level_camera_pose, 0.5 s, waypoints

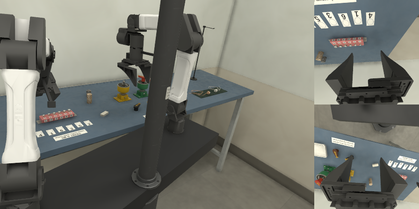R -19 348 962, 5 100 -4, -66 1 -75, 75. L -393 439 818, -35 86 38, -73 0 -68, 75. Camera 554, 6 42 91, 99 -13 0
R495587491505600496434501425075 L402610454465586538427500432075

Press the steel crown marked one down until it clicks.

done
